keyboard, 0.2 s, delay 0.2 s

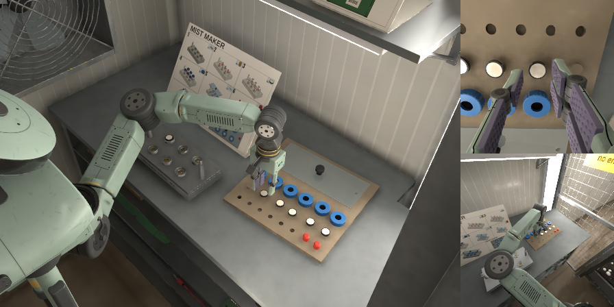R 99 1015 870, -1 100 0, -78 0 62, 34. Camera 1074, 0 71 70, 100 0 0

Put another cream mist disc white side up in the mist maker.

> f2
